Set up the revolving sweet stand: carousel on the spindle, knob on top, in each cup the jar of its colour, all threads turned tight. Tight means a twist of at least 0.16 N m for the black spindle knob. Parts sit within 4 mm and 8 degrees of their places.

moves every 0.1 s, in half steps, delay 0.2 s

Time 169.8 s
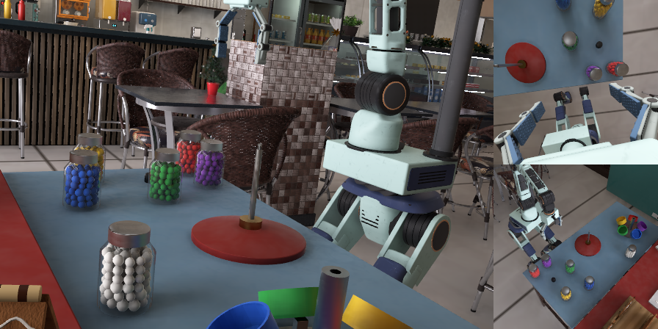C513 R500513569500600499439500579138e582436600

hold
B501501500
B502505499
B505509497
B508514495
B510519494
B512523493
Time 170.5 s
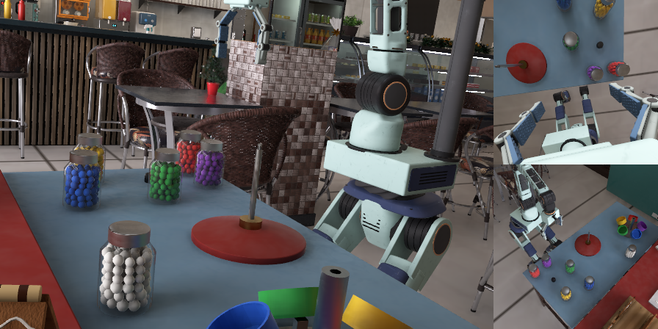C513 R501513567500600499440500580138e583436598

B514526492
B515529491
B516531490
B518533490
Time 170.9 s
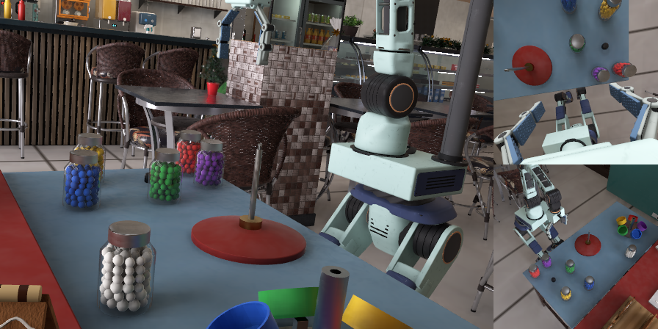C513 R501513558500600499441500581138e584436587

B519535489
B519536489
B520537489
B520537489
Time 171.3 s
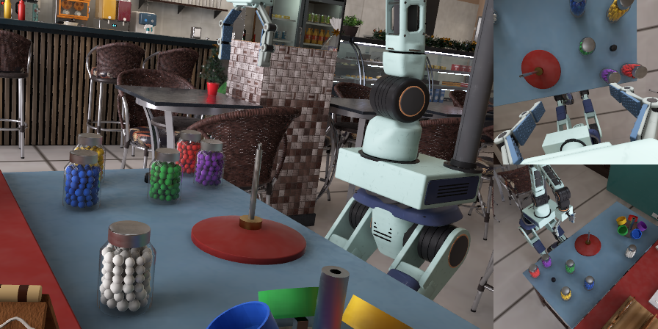C513 R502513547500600499444500583138e586436572

B519536489
B518534489
B518533489
B516529491
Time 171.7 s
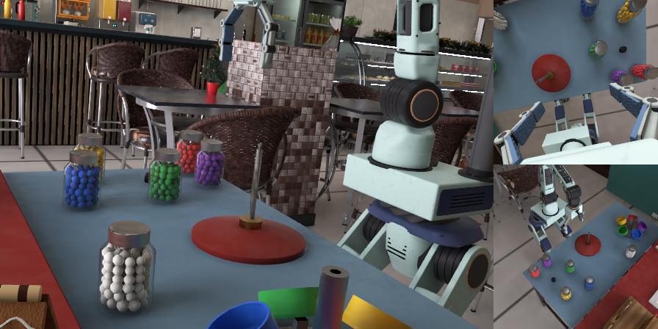C513 R503513531500600499447500585138e588436554

B515527492
B513523493
B511520493
B508515495
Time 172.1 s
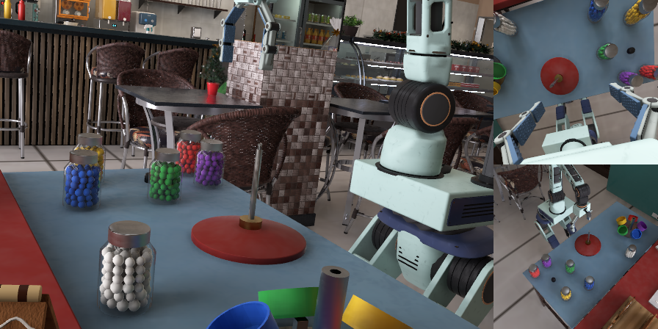C513 R503513518500600499449500586138e588436540

B505511497
B503506498
hold
hold
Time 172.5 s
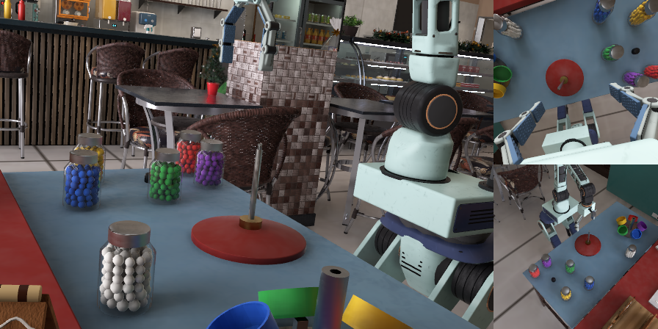C513 R503513512500600499451500587138e589436532

hold
hold
hold
R507506478500500500460
